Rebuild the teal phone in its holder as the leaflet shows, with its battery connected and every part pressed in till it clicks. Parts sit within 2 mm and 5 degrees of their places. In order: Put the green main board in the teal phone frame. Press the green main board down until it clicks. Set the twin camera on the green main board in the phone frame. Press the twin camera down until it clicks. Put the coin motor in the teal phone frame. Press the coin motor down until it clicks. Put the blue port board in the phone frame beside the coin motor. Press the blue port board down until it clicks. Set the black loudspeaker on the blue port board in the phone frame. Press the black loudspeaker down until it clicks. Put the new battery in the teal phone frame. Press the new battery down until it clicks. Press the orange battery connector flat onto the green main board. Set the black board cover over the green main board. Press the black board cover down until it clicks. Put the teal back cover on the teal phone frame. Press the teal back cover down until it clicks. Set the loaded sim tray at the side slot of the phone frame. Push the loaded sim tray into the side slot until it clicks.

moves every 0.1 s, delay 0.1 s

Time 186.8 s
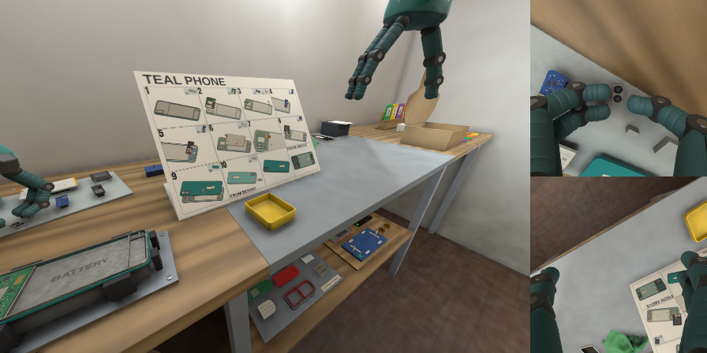C525 R555498338499600500401499487126t500425646i512574647m488574647e606450285 L385554314500600500482500402015t500517629i512485631m488485630e371479243

L500505500
hold
hold
L500500500
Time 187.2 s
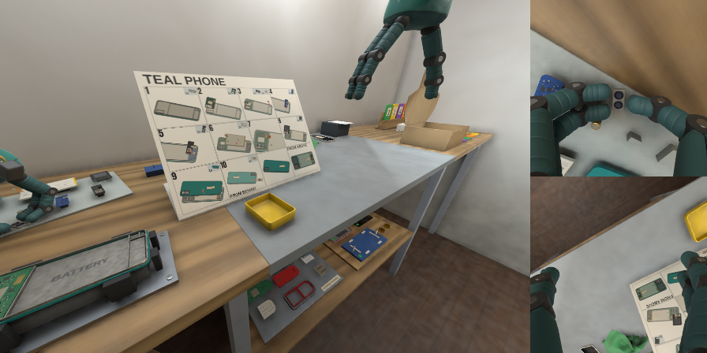C525 R555498338499600500401499487126t500425646i512574647m488574647e606450285 L385555314500600500482500402015t500517629i512485631m488485630e371480243

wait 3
L500501500
hold
L500502500t500495500i500504500m500504500
Li500505500m500505500
Lt500495500
Lt500496500i500505500m500505500
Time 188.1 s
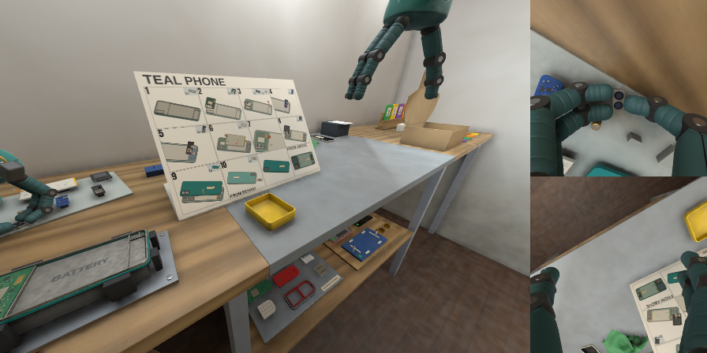C525 R555498338499600500401499487126t500425646i512574647m488574647e606451285 L385555315500600500482500402007t500513630i512488631m488489631e371480243

Lt500501500i500501500m500501500
Lt500499499i500502499m500502499
L500501499t500498498i500502498m500502498
Lt500497498m500503498
Li500502499
L500501500
hold
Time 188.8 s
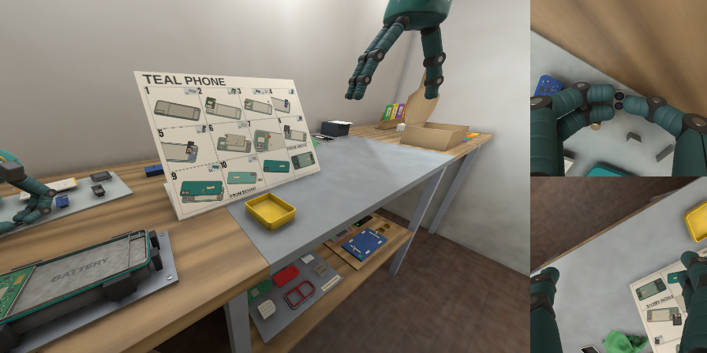C525 R555498338499600500401499487126t500425646i512574647m488574647e606451285 L385555314500600500482500402007t500513629i512489630m488489630e371480243

hold
L500500500
L500499500
L500498500
L500496500
L500492500
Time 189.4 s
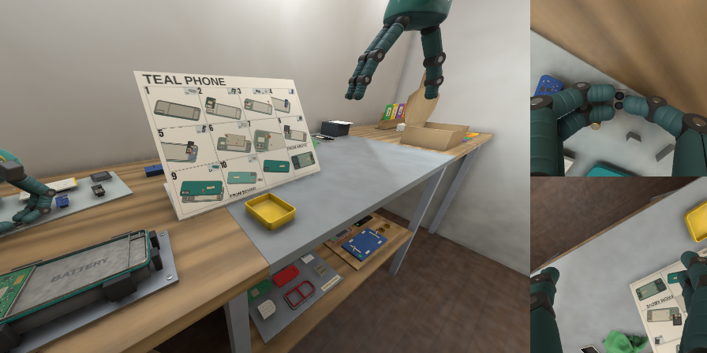C525 R555498338499600500401499487126t500425646i512574647m488574647e606450285 L385555314500600500482500402007t500513629i512489630m488489630e371479243

L500489500
L500482500
L501474499
L506466494500498500500
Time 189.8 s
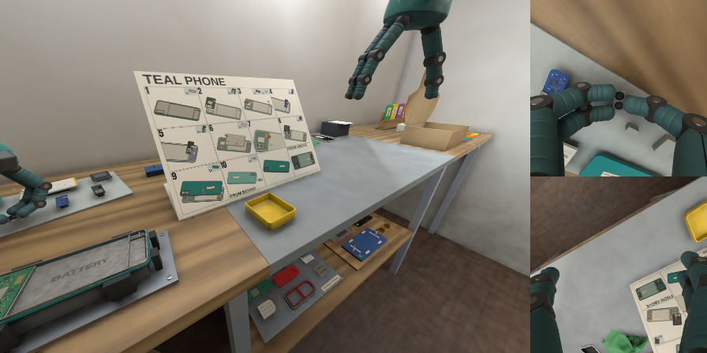C525 R555497338499600500401499487126t500425646i512574647m488574647e606450285 L386546314500600500482500402007t500513629i512489630m488489630e370476242

L514464488500494500500
L525476477500488500500
L535491468500482500500
L539500464499480499500
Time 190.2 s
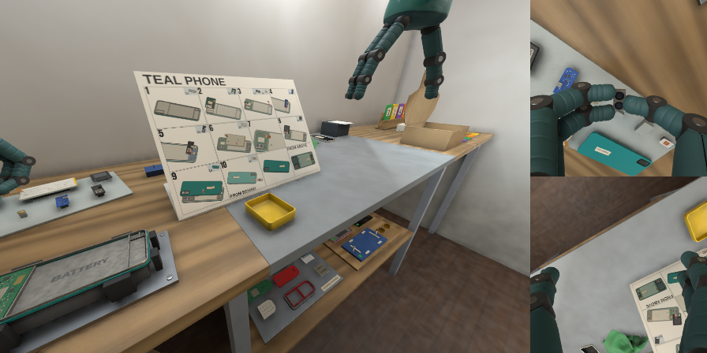C525 R555498338499600500401499487126t500425646i512574647m488574647e606450285 L396536305499600501499501400007t500513629i512489630m488489630e367470236

L540501464499480499500
L540500464500480499500e497494492
L540500464500480500500e498495495
L539501464499480500500
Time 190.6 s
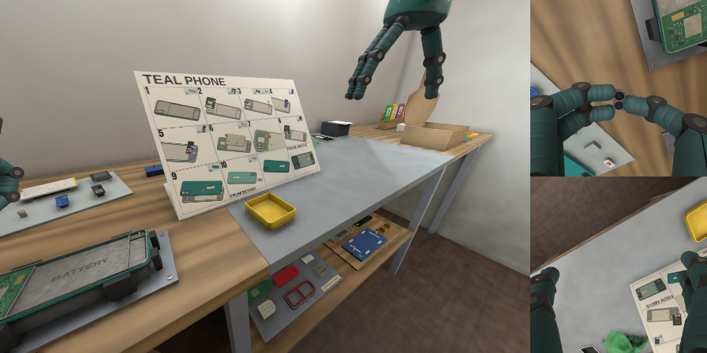C525 R555498338499600500401499487126t500425646i512574647m488574647e606450285 L411536291500600501524501403007t500513629i512489630m488489630e366468232

L540502464499480499500
L537505467500481499500
L531508472500484499500
L519515483499491499500
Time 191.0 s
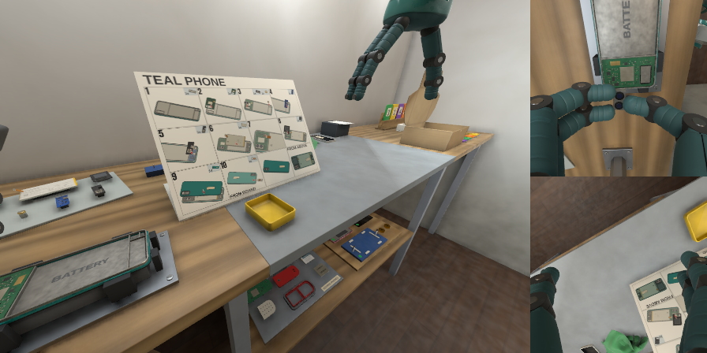C525 R555498338499600500401499487126t500425646i512574647m488574647e606451285 L427537277499600501550501414007t500513629i512489630m488489630e367472235

L507519494
L501518499500499500500
L499513501
L499507501
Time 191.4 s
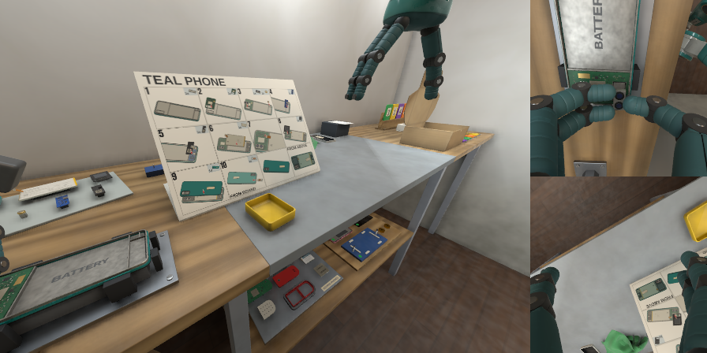C525 R555498338499600500401499487126t500425646i512574647m488574647e606451285 L431545273500600500555500417007t500513629i512489630m488489630e367476236

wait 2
L500500500
hold
L500502499
L501503499
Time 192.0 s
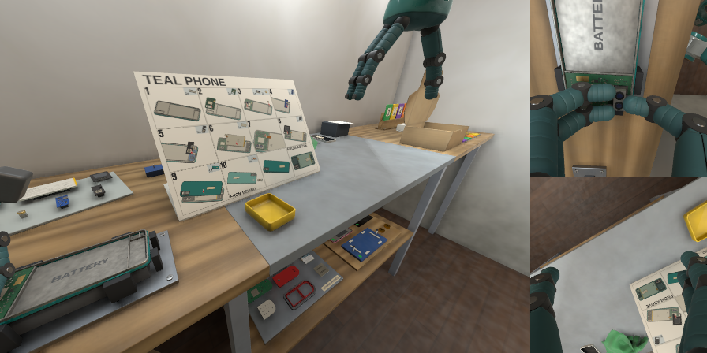C525 R555498338499600500401499487126t500425646i512574647m488574647e606451285 L430546274500600500555500417007t500513629i512489630m488489630e367477235

L501504499500499500500
L500503500
L500502500
hold
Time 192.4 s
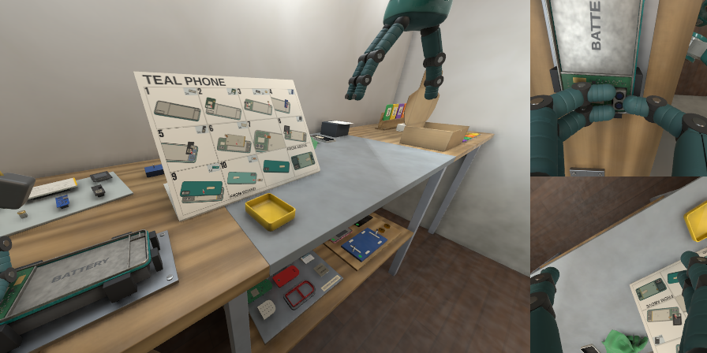C525 R555498338499600500401499487126t500425646i512574647m488574647e606451285 L431547273500600500556500417007t500513629i512489630m488489630e367477235

Lt500499500i500501500m500501500
Lt500501500i500499500m500499500
Lt500503500i500498500m500498500
Li500497500m500497500
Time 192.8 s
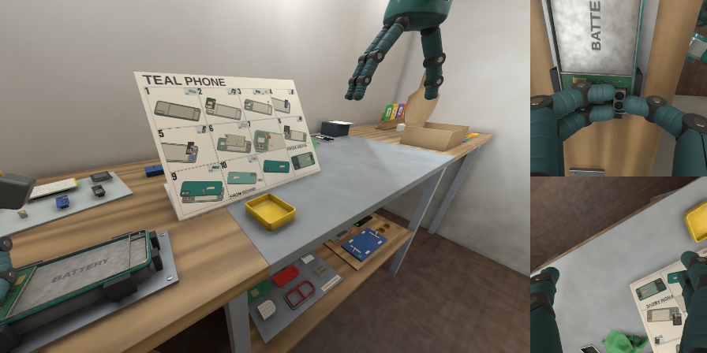C525 R555498338499600500401499487126t500425646i512574647m488574647e606451285 L431547273500600500556500417008t500513628i512488630m488489630e367478235

Li500497500
Lt500502501m500498500
hold
Lt500502501
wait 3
L499498500
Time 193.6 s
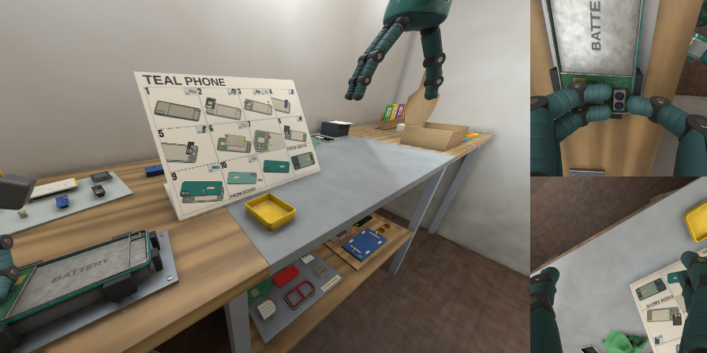C525 R555498338499600500401499487126t500425646i512574647m488574647e606451285 L431547273500600500556500417013t500516629i512486630m488486630e367478235

L499495501501500501500
L496494506506500504500
L494496509510500507500t500499500i500499500m500499500
L494498509510500507500
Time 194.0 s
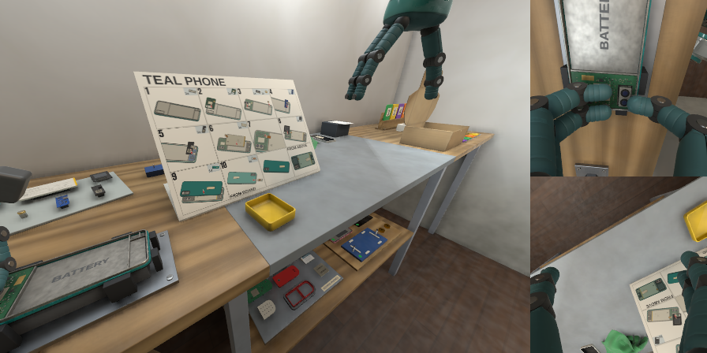C525 R555498338499600500401499487126t500425646i512574647m488574647e606451285 L429545276493599510555512418014t500517629i512485630m488485630e367477236

L496500507509500505500
L497503504
L499505501
L500506500
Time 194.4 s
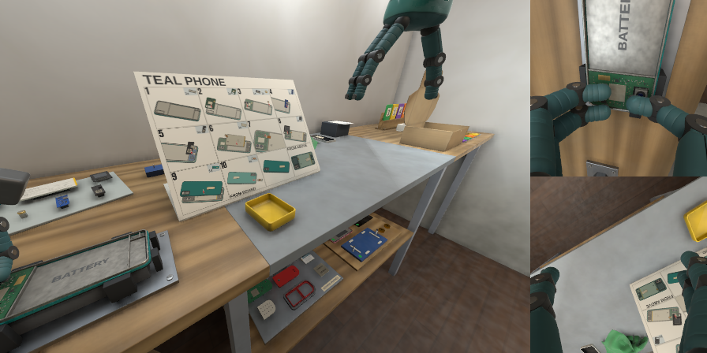C525 R555498338499600500401499487126t500425646i512574647m488574647e606451285 L428546278490598516555519419014t500516629i512485630m488485630e367478236

L500507500t500501501
Lt500502502
Lt500503503
Lt500503504
Lt500504504
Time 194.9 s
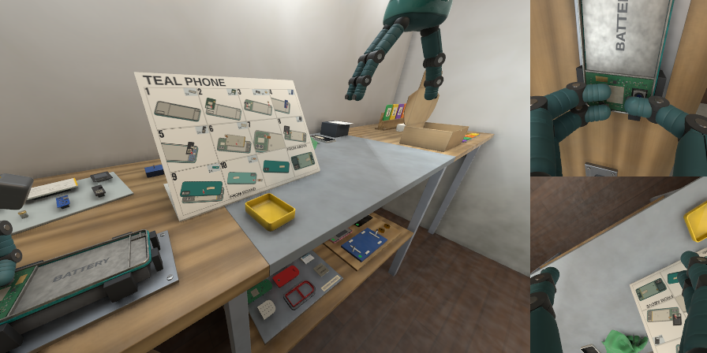C525 R555498338499600500401499487126t500425646i512574647m488574647e606451285 L428547278490598515555518418013t500515627i512485630m488485630e367478236

Lt500504505
L499499501t500505505
L499492501t500504503
L500482500t500498499i500502499m500502499e499486502
L497474502t500498499i500501500m500501500
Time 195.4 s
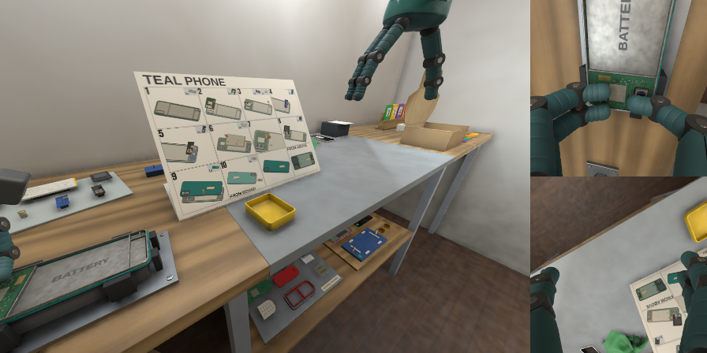C525 R555498338499600500401499487126t500425646i512574647m488574647e606451285 L428544278490598515555518418016t500518630i512485630m488485630e367475236

L484478513499500500500
L470486526497500499500i500500501m500500501
L462494534496500497500
L460499536496500497500
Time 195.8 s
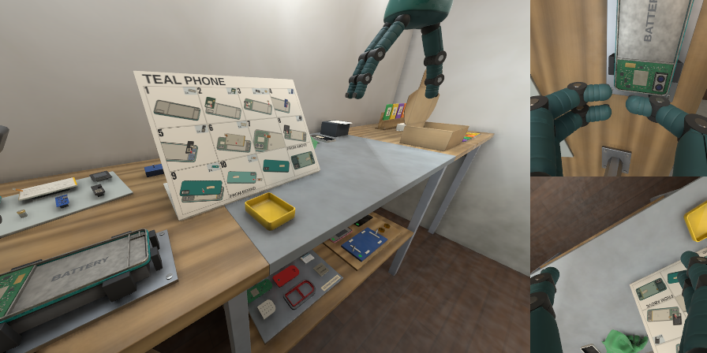C525 R555497338499600501401499487126t500425646i512574647m488574647e606450285 L419536285491599513555516418013t500516629i512486630m488486630e365468232

L459500536496500498500
L459500535497500498500
L459500536497499498500
L459500536497499498500
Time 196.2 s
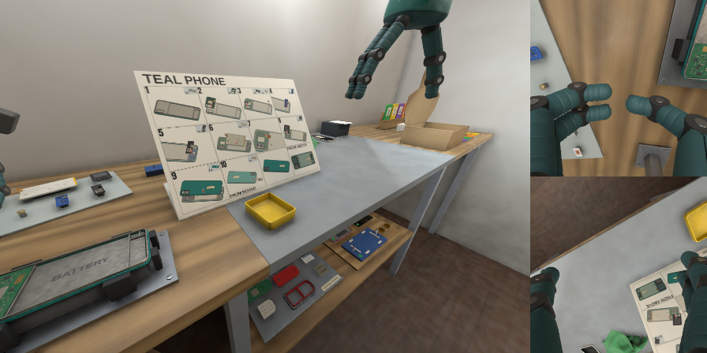C525 R555497338499600500401499487126t500425646i512574647m488574647e606450285 L399536303496600506556508418013t500516630i512486631m488486631e366469234

L459500536497500498500
L460502535497500498500
L465510530497500498500
L473519523498500499500
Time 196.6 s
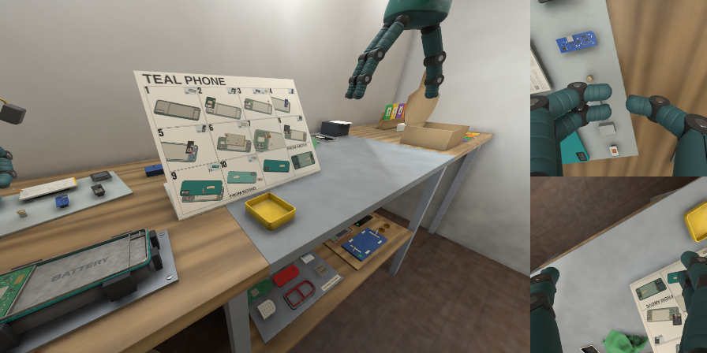C525 R555497338499600500401499487126t500425646i512574647m488574647e606450285 L382538317500600501557501418013t500516630i512486631m488486631e370473243

L485521513499500500500
L495517504
L499509500
hold
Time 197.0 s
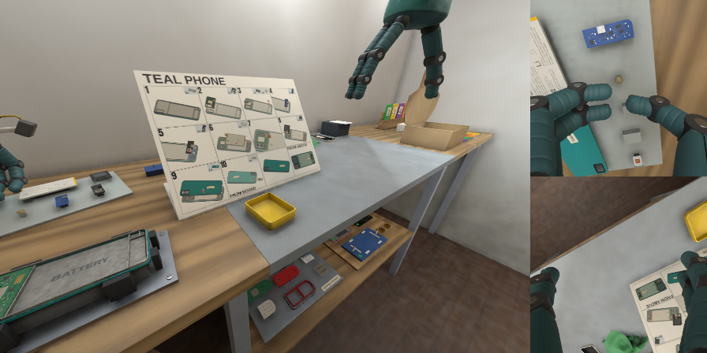C525 R555497338499600500401499487126t500425646i512574647m488574647e606450285 L378544320500600500557500418013t500516630i512486631m488486631e373477246

L500501500
hold
hold
hold
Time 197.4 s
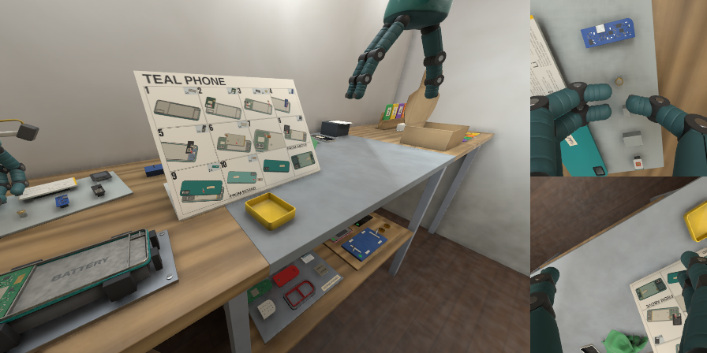C525 R555497338499600500401499487126t500425646i512574647m488574647e607450285 L378545320500600500557500418013t500516630i512486631m488486631e373477246

L500502500
L500505500
L500510500e501501501
L500513500
L500512500
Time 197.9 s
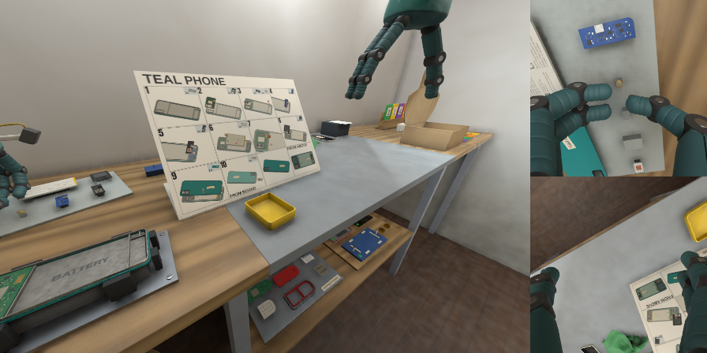C525 R555497338499600500401499487126t500425646i512574647m488574647e606450285 L378548320500600500557500418013t500516630i512486631m488486631e373478247

L500512499
L500508500
L500505500
hold
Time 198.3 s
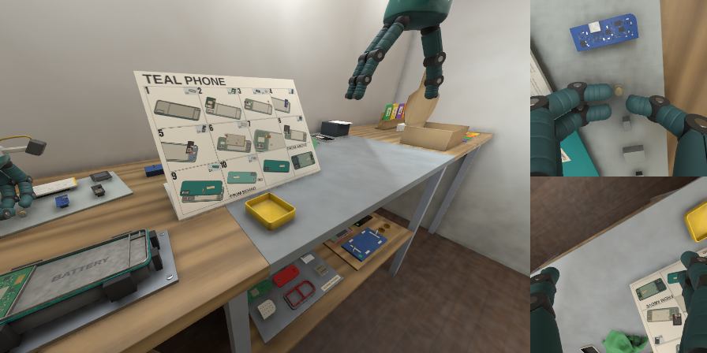C525 R555497338499600500401499487126t500425646i512574647m488574647e606450285 L378552320500600500557500418013t500516630i512486631m488486631e373480247

hold
Lt500496500i500504500m500504500
Lt500495500i500505500m500505500
Lt500495500i500505500m500505500
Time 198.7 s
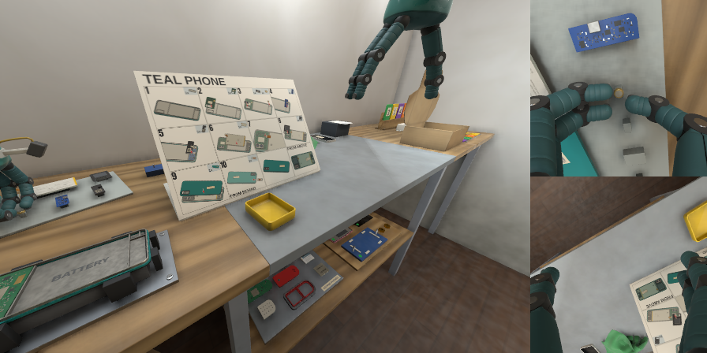C525 R555497338499600500401499487126t500425646i512574647m488574647e606450285 L378552320500600500557500418008t500513630i512488631m488488631e373480247

Lt500496500i500505500m500505500
Lt500496500i500505500m500505500
Lt500501500i500501500m500503500
Lt500499498i500502498m500500499
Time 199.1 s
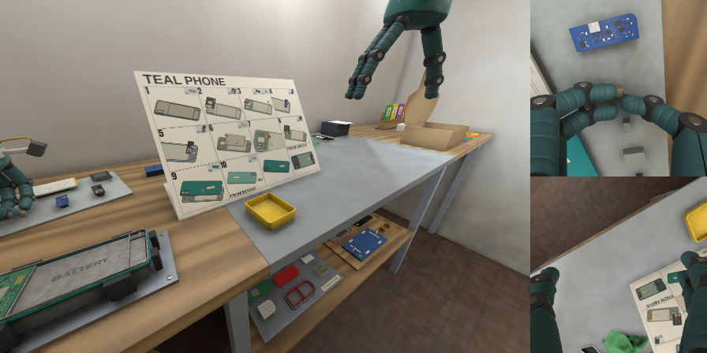C525 R555497338499600500401499487126t500425646i512574647m488574647e606450285 L378552320500600500557500418002t500511631i512490632m488494631e373480247

Lt500498497i500503497m500500498
hold
Lt500496498i500504498m500502499
hold
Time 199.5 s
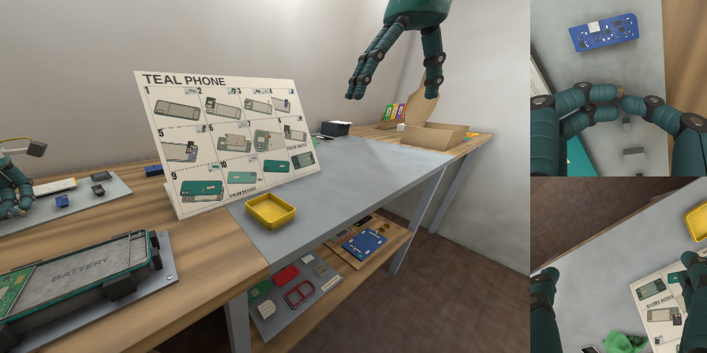C525 R555497338499600500401499487126t500425646i512574647m488574647e606450285 L378552320500600500557500418002t500511629i512490631m488494629e373480247

hold
L500499500i500505498
L500498500
L500497501
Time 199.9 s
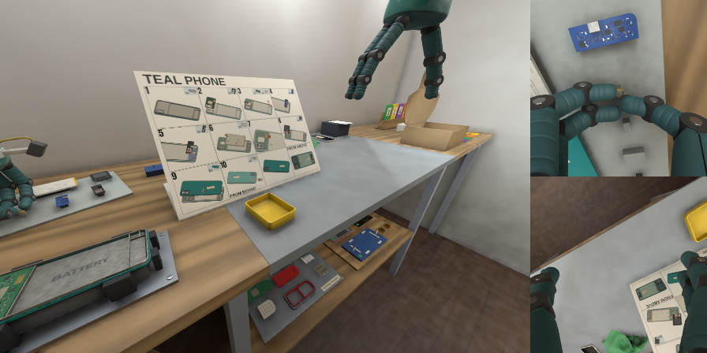C525 R555497338499600500401499487126t500425646i512574647m488574647e606450285 L378552320500600500557500418001t500510629i512490632m488495629e373479247

L500496500
L500494500
L500490500
L500483500
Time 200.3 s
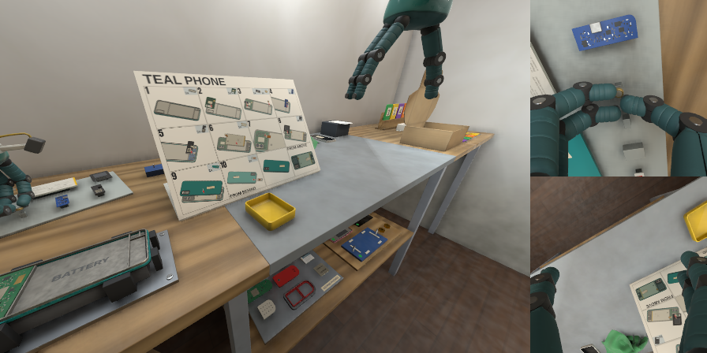C525 R555497338499600500401499487126t500425646i512574647m488574647e606450285 L378548320500600500557500418001t500510629i512490632m488495629e373478246

L502476500
L511471497
L523471493
L536481489
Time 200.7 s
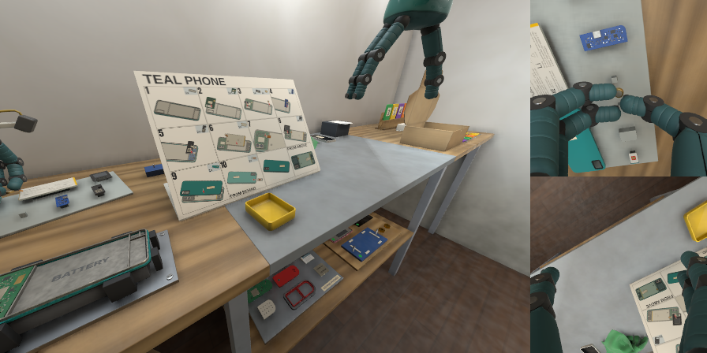C525 R555497338499600500401499487126t500425646i512574647m488574647e607450285 L383538319500600500557500418001t500510629i512490632m488495629e372473245

L546494487
L550500486e502498503
L551501486
L551500486
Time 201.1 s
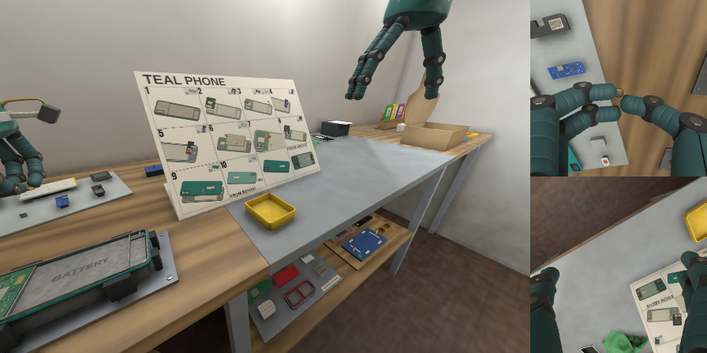C525 R555498338499600501401499487126t500425646i512574647m488574647e606450284 L404536313500600500557501418001t500510629i512490632m488495629e372473245

L551501485
L550500486t500498499i500506496
L550500486
L550500485
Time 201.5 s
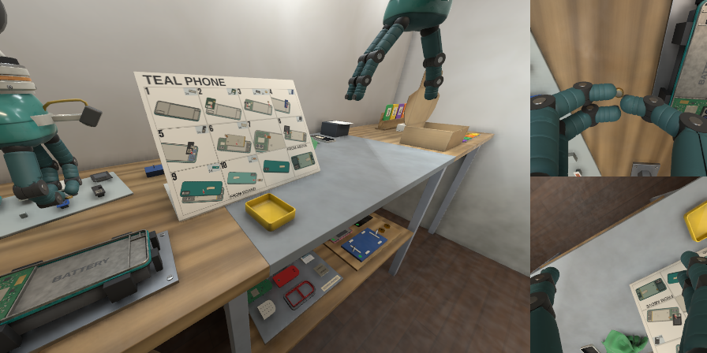C525 R555498338499600500401499487126t500425646i512574647m488574647e606451285 L426536307500600500557500418001t500511630i512490631m488495629e376476251

L550501486500501500500
L547505487e519507521
L540509489e518508519
L523514494
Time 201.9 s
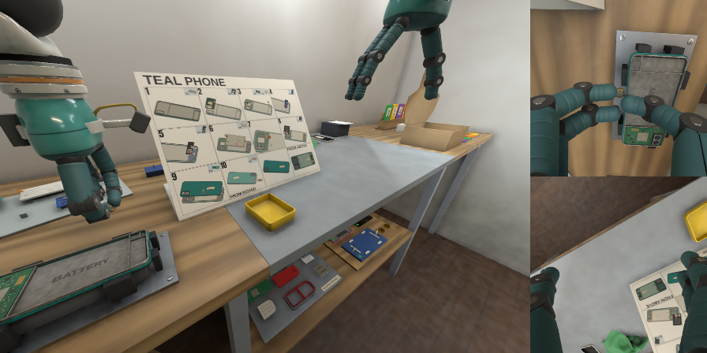C525 R555498338499600500401499487126t500425646i512574647m488574647e606450285 L448539301499600500556501417001t500511630i512490631m488495629e384479260

L508520497
L500517500
L499513500
L500507500
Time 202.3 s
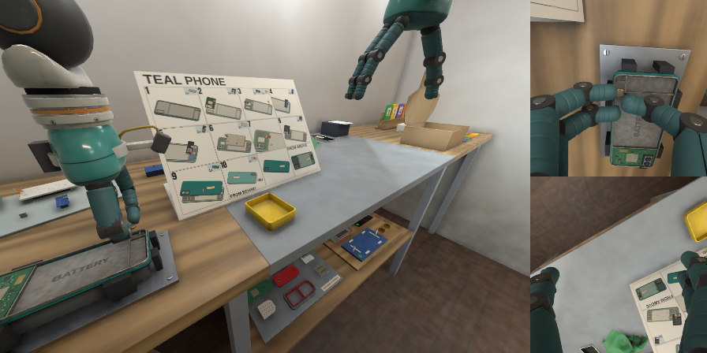C525 R555497338499600500401499487126t500425646i512574647m488574647e607450285 L448545301500600500556500417001t500511630i512490631m488495629e385483261

hold
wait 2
L500501500
L500503500
L500503500
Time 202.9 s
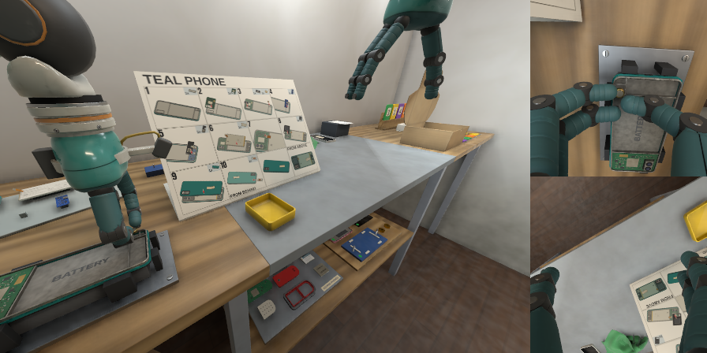C525 R555498338499600500401499487126t500425646i512574647m488574647e606450285 L448546300500600500556500417001t500511630i512490631m488495629e385484261

L500503500
hold
Li500504498
Lt500499499i500501499
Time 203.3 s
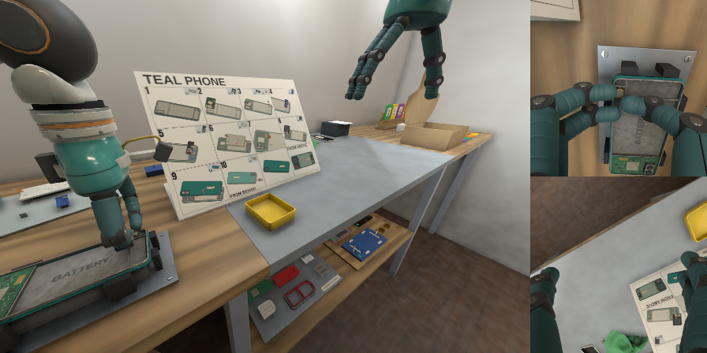C525 R555498338499600500401499487126t500425646i512574647m488574647e606450285 L448547300500600500556500417001t500511630i512490631m488495629e385484260

Lt500501500i500499500m500499500
Lt500502500i500498500m500498500
Lt500504500i500496500m500496500
Lm500493501
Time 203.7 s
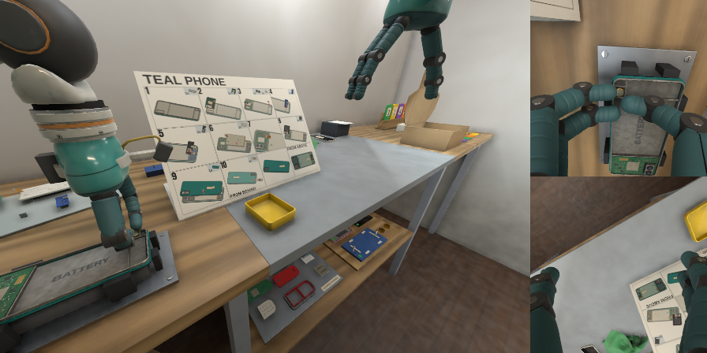C525 R555498338499600500401499487126t500425646i512574647m488574647e606450285 L448547300500600500556500417005t500513630i512489631m488494629e385484260

Lm500493501
Lm500495501
Lm500497501
hold
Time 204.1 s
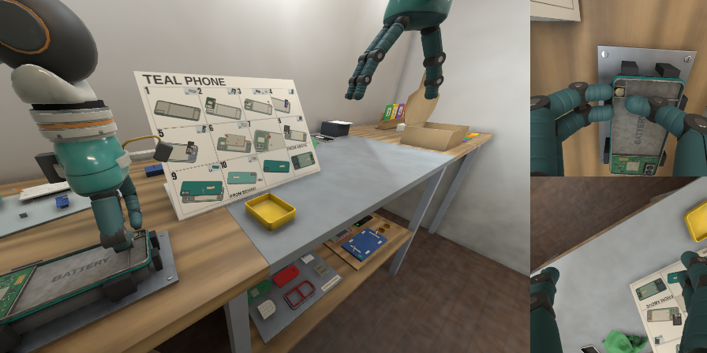C525 R555498338499600500401499487126t500425646i512574647m488574647e606450285 L448547300500600500556500417012t500515630i512486631m488487630e385484260

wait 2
L500496502502500501500
L499493504505500503500
L498495508512500508500
L498499511517500512500
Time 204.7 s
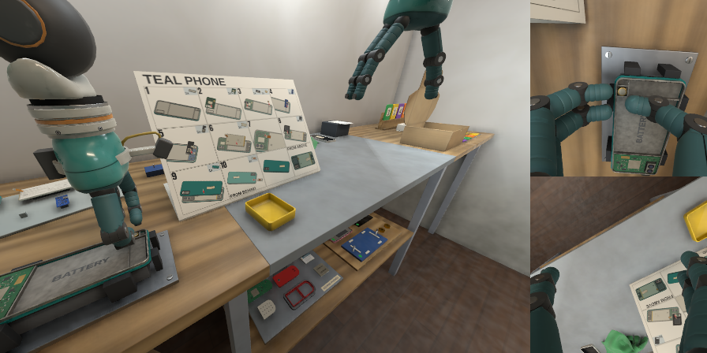C525 R555498338499600500401499487126t500425646i512574647m488574647e606450285 L448545302496600506556507417012t500515630i512486631m488486630e386483261

L499503508512500508500
L500506504
L499508501
L499507500
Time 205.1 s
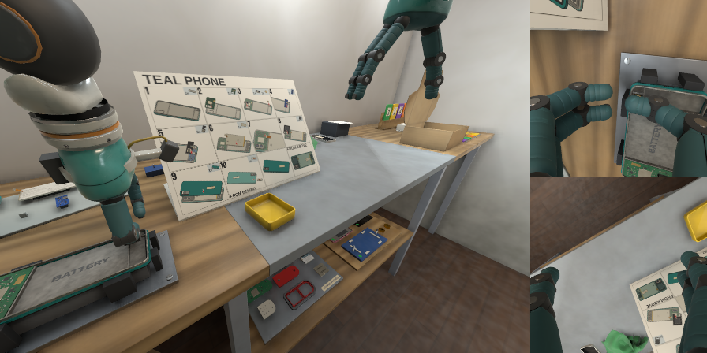C525 R555498338499600500401499487126t500425646i512574647m488574647e606450285 L447547305487597520554524419011t500515629i512486631m488486630e387484262

L499506500
hold
Lt500502503
Lt500503504
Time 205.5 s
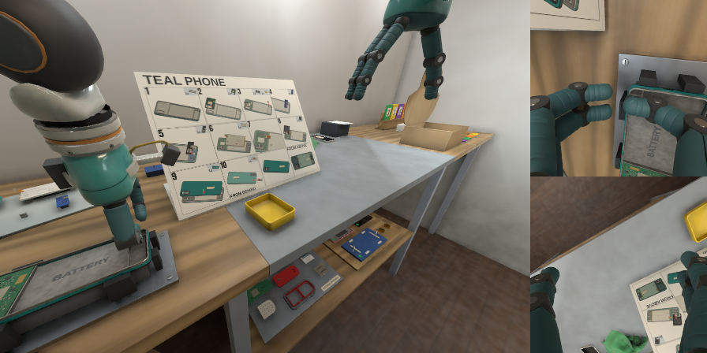C525 R555498338499600500401499487126t500425646i512574647m488574647e606451285 L447547305487597520554524419010t500513627i512486631m488486630e387485262

hold
L498501501t500504505
L498496501
L499490501
L499486500t500503503
L500486500t500500499
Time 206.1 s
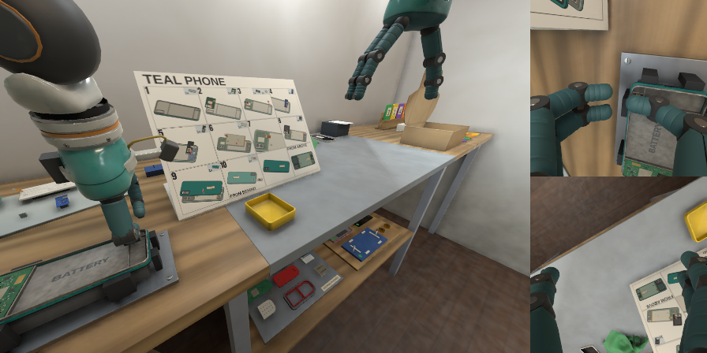C525 R555498338499600500401499487126t500425646i512574647m488574647e606450285 L447544305487597520554524419013t500517632i512486631m488486630e387483262

L500490500t500498498
L500495500
L500498500
hold
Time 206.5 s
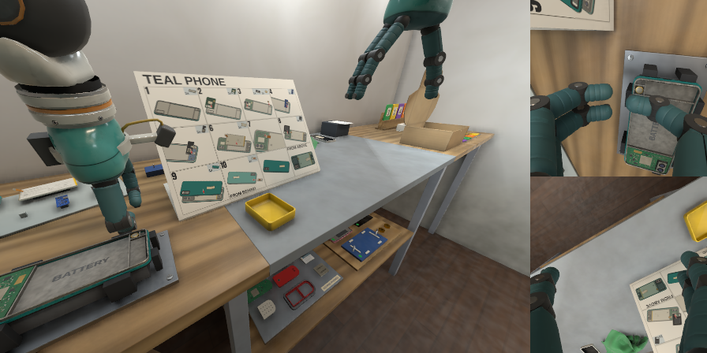C525 R555498338499600500401499487126t500425646i512574647m488574647e606450285 L447541305487597520554524419012t500515630i512486631m488486630e387481263

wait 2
Lt500507506i500493506m500493507
Lt500524515i500475516m500475516
Lt500544517i500459517m500459517
Lt500549510i500453510m500452510
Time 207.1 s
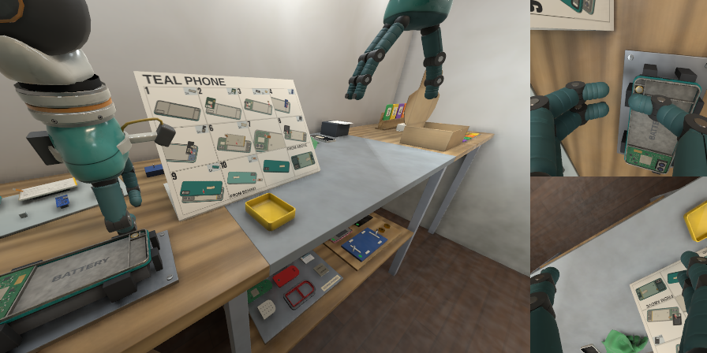C525 R555498338499600500401499487126t500425646i512574647m488574647e606450285 L447541305487597520554524419040t500529641i512472642m488472642e387481263

Li500466502m500466502
Lt500523496i500478497m500478497
Lt500515495
Lt500511496
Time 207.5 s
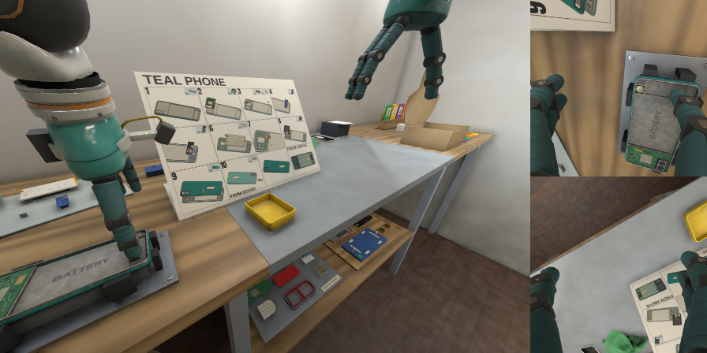C525 R555498338499600500401499487126t500425646i512574647m488574647e606451285 L447540305487597519554523419125t500571647i512430648m488430647e387481263

L500501499501500501500t500508497
L500499499t500493501i500506500m500506500
L499495499t500486501i500512500m500512500
L496491502500502500500t500486501i500512500m500512500
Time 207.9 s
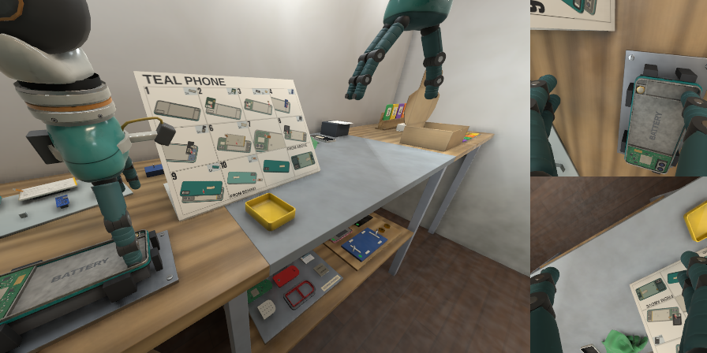C525 R555498338499600500401499487126t500425646i512574647m488574647e606451285 L447540305486597520554524420121t500571646i512433647m488433647e387481263

L487489507499508499500t500489500i500511500m500511500
L476492511497515499500t500492500i500511500m500511500e482484485
L464496516496522499500t500494500i500512500m500512500
L457499520496527498500t500494500i500511500m500511500
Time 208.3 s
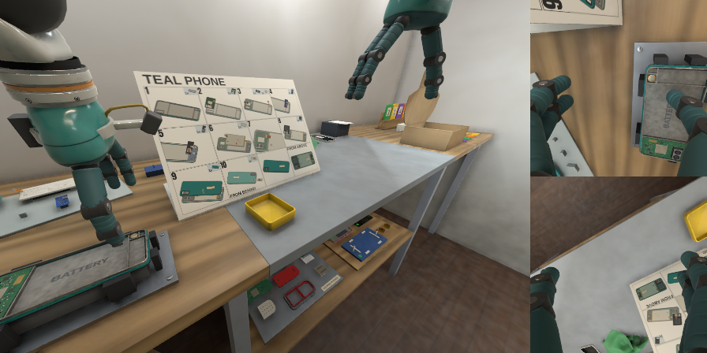C525 R555498338499600500401499487126t500425646i512574647m488574647e606450285 L437536310492598518537520409094t500558646i512447647m488447647e380475257

L455500521495528499500t500493500i500511500m500511500
L455499521495529500500t500492500i500512500m500512500
L455500521495529500500t500492500i500512500m500512500
L455500521495529500500t500491500i500512500m500512500
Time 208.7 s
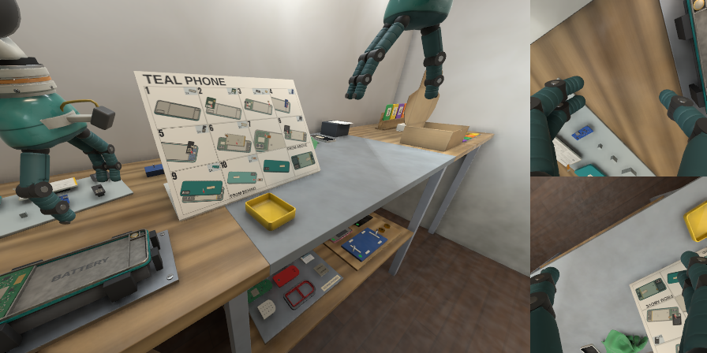C525 R555497338499600500401499487126t500425646i512574647m488574647e606450285 L418536319500599512496512401072t500550646i512461647m488461647e375472250

L455500521495529501500t500491500i500512500m500512500
L455500521495529502500t500491500i500512500m500512500
L456500521495529503500t500491500i500513500m500512500
L459502520496527503500t500488500i500512500m500512500
